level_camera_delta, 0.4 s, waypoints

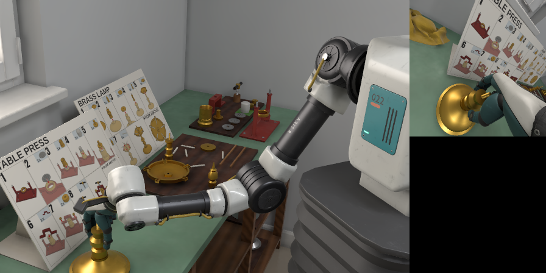R -217 739 995, 1 100 0, -65 0 76, 45, tips 15 16 124, 24 77 125, 6 77 125, -10 40 63, -22 40 55. Base. Camera 834, 2 41 91, 100 -5 0

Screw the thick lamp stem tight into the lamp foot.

R500500502499398501501t500500500i500500500m500500500r500500503l501498502
